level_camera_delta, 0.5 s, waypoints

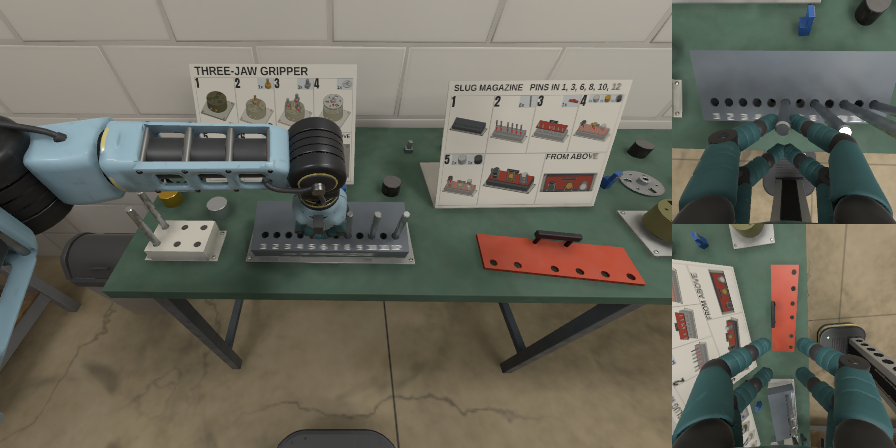R 500 208 328, 1 100 8, -10 9 -99, 26, tips 19 -21 131, 19 21 131, -19 21 131, -19 -21 131. L -28 410 340, -2 94 33, 100 2 -1, 8, tips 19 11 130, 19 -13 131, -19 -5 130, -19 5 129. Base. Head 0 50. Camera 554, 0 77 64, 100 0 0

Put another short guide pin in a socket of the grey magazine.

R500500500500500500501t500500500i500500500m500500500r500500500 L500500500500500500518t500510501i500491500m500487501r500513501 B500500500
